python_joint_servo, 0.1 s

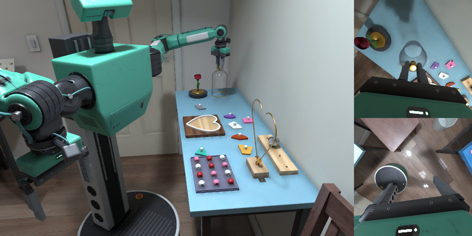R joints 21 126 -21 129 119 -73 21, 345 -462 285, 0 0 -100, 0 -100 0, 110. L joints 90 118 -78 104 92 -101 55, 246 724 241, 0 1 -100, 94 -35 0, 20. Torso joints 591. Base. Camera 760 -679 654, -46 77 -45, 87 49 -5
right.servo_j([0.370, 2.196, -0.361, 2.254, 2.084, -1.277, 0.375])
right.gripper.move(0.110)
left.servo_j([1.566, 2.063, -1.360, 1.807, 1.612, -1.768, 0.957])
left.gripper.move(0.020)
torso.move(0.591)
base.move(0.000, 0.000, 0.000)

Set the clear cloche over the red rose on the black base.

right.servo_j([0.370, 2.197, -0.363, 2.254, 2.084, -1.276, 0.374])
left.servo_j([1.396, 2.127, -1.191, 1.772, 1.700, -1.774, 0.886])
left.gripper.move(0.013)
